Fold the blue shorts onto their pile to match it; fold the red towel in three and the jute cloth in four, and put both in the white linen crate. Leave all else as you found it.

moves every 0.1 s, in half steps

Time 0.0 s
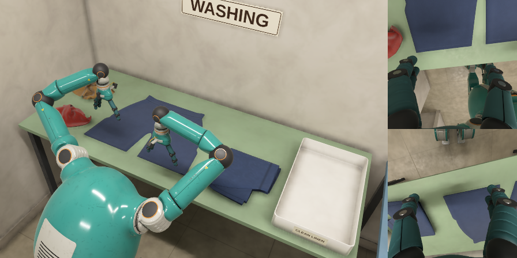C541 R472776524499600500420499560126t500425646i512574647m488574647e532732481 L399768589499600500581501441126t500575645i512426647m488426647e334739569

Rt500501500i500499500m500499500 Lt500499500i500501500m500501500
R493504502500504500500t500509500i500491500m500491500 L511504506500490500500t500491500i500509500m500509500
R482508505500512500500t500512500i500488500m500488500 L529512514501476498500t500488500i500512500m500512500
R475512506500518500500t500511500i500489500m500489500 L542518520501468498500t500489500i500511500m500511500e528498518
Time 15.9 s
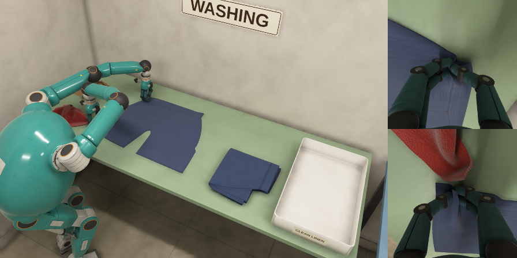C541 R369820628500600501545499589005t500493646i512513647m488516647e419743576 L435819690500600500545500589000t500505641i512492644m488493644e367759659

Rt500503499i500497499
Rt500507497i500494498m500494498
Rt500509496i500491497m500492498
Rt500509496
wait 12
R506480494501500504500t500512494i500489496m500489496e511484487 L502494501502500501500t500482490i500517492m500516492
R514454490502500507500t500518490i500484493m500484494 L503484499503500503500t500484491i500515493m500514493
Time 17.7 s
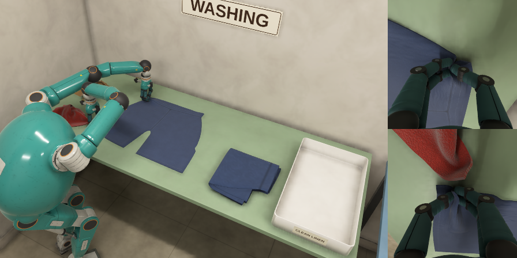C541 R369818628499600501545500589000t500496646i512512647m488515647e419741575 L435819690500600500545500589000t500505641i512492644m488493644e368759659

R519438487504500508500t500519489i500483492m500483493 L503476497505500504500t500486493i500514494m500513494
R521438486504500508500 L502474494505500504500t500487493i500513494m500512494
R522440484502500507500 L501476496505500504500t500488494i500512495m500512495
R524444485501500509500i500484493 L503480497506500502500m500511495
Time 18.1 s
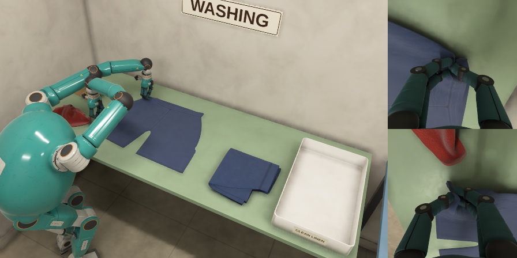C541 R374805625494600504545500589000t500497645i512511647m488514647e426736568 L436814689497600504545498589000t500505642i512492645m488493644e369756657

R526446483503500509500e530478459 L503480497506500502500
R529448482505500510500 L501482496507498504500t500489494i500512495m500511495
R529448482505500510500 L502482494510500503500
R534450480504500512500 L504482493510500503500i500511495
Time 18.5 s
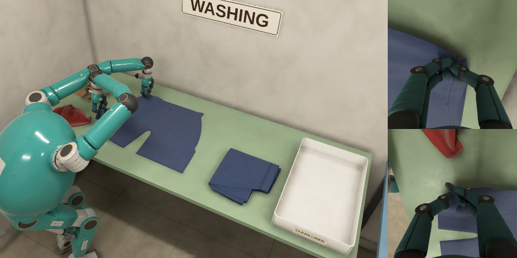C541 R379795622487599507545500589000t500497645i512511647m488514647e434732559 L436810689495600508544495589000t500505642i512492645m488493645e370754655

R537452478506500513500 L504484495510500503500
R537454476506500513500 L506486494510500503500t500489495
R538454475504500512500 L504486493510500503500
R542454474504500512500 L504488493510500503500
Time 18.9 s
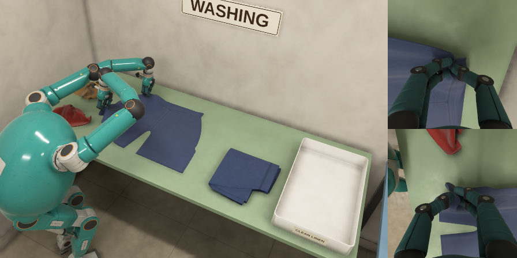C541 R388783617477597512545500589000t500497645i512511647m488514647e442732547 L437806687493598517545488589000t500505642i512492645m488493645e371751653

R545458473506500513500e529500444 L506488494510500503500
R542462474504500512500 L507490492510500503500i500512495m500511495
R525476483502500507500 L504494495
L500498500
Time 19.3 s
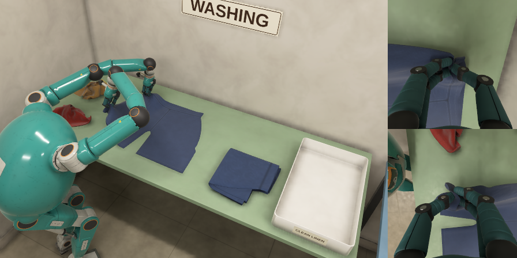C541 R396775612470594515545500589000t500497645i512511647m488514647e447733537 L439804686491597522545484588000t500505642i512492645m488493645e373750651

R500500500500500500500 Lt500489494
hold
hold
R498500499
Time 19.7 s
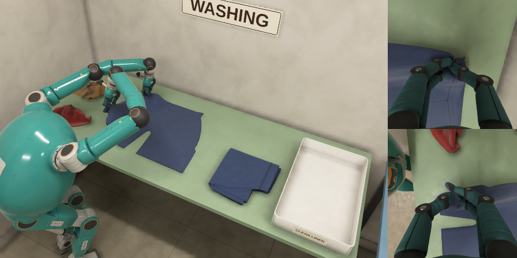C541 R396775612469594516545500589000t500497645i512511647m488514647e447733537 L438804686491597522545484588000t500505642i512492645m488493645e373750651

hold
hold
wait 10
B500499500
B502497500
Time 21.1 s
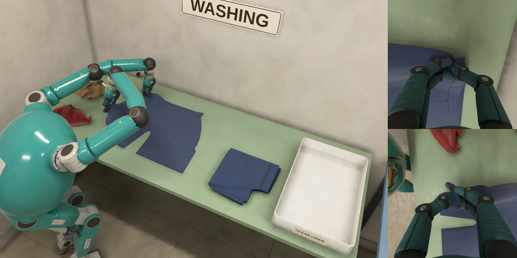C541 R396775612469594516545500589000t500497645i512511647m488514647e447733537 L438804686491597522545484588000t500505642i512492645m488493645e373750651

B504493500
B506488500
B509483500
B511479499
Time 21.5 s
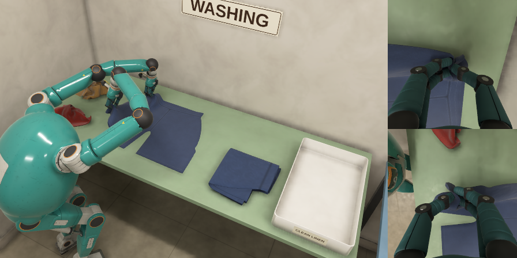C541 R401775610470594515545500589000t500497645i512511647m488514647e452733535 L443804684491597522545484588000t500505642i512492645m488493645e378750648

B513475499
B515472499
B516469500
B517467500
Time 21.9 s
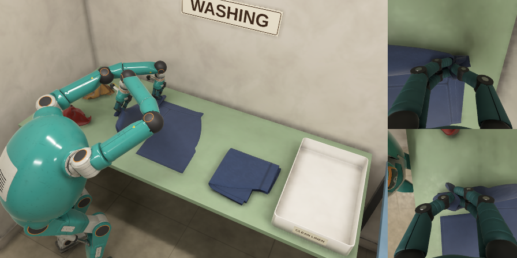C541 R413775603470594516545500589000t500497645i512511647m488514647e465733529 L456804677491597522545484588000t500505642i512492645m488493645e390750642

B519465499
B520464499
B520463499
B519463499
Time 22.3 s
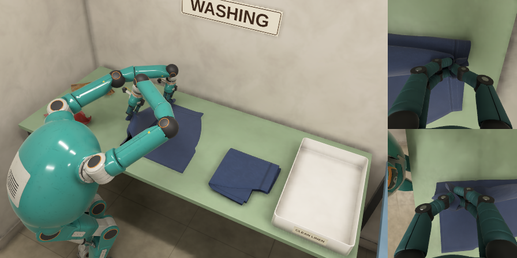C541 R430775596470594516545500589000t500497645i512511647m488514647e481733521 L473804670491597522546484588000t500505642i512492645m488493645e407750635

B519464499
B519465499
B518466500
B517468500
